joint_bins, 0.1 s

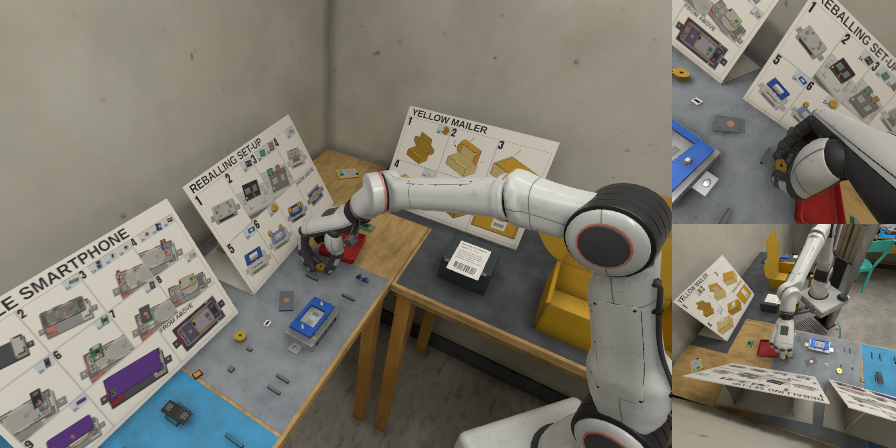R joints -28 18 97 12 36 -41, 611 358 21, 0 0 -100, 70 71 -1, 16, tips 21 48 176, 34 85 178, 9 86 178, -14 57 86, -30 57 78. Torso joints 361. Camera -94 544 752, 74 -23 -63, -28 -96 2

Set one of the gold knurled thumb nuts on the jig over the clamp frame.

128 128 128 128 128 128 3 128 128 128 128 128 128 128 128 128 128 128 128 128 128 128 128
